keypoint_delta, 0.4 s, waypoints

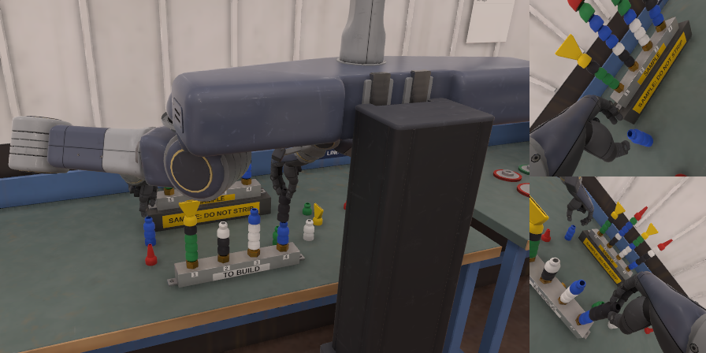R 61 497 1056, 3 99 13, -58 -9 81, 12, tips 15 31 124, 24 58 125, 6 58 126, -10 43 56, -22 42 51. L -305 588 1134, -10 99 9, -4 9 -100, 38, tips 15 -20 125, 23 -73 125, 7 -74 125, -10 -40 66, -21 -39 59. Base. Camera 1555, 1 40 92, 100 -2 0

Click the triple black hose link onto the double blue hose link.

R502500501492500509506502489t501519494i499493498m499487494r500500500l500500500 L501500501501499504501500495t500500500r500500500l500500500 B500500500
